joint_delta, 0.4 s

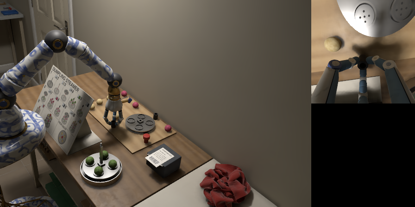R joints 10 41 -9 95 8 44 107, 537 -146 911, 0 0 -100, -64 -77 1, 20, tips 0 -18 146, 15 8 146, -16 9 146. Torso joints 578. Base. Camera -181 -1222 1861, 58 62 -53, 77 -64 9

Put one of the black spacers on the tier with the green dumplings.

R567447486501496553424485t500507497i490495495m509495495
